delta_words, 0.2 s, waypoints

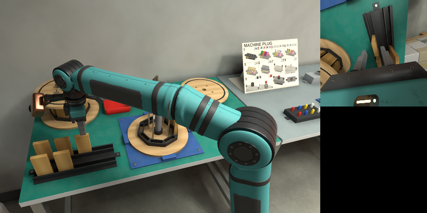R -266 580 625, 0 100 1, 29 0 -96, 40. Camera 728, 3 60 80, 100 -5 0

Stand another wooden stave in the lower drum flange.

R left 8 down 2 near 4 tipaway 0
